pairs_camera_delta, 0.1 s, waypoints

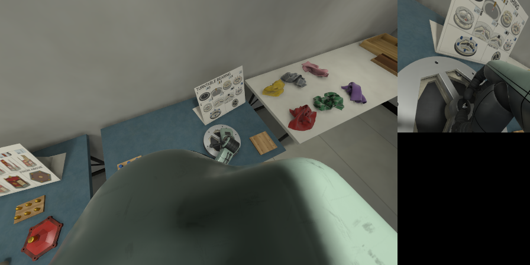R 166 53 934, 4 43 90, 11 -90 43, 13, tips 22 33 129, 24 77 131, 8 53 81, -13 50 72. Base. Camera 1678, 0 -46 -89

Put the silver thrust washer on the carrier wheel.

grip=+1 thumb thumb_x=+0 thumb_y=-1 thumb_z=+0 index index_x=+0 index_y=+1 index_z=+0 middle middle_x=+0 middle_y=+0 middle_z=+0 ring ring_x=+0 ring_y=+0 ring_z=+0 | base forward=+0 left=+0 turn_left=+0.0
